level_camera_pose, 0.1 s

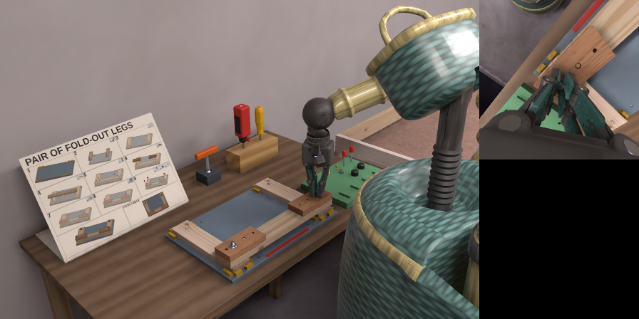R 182 768 1284, 0 100 0, -94 0 35, 9. Camera 862, -2 46 89, 100 5 0
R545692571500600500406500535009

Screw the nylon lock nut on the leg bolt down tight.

R545692571500600500433500574000
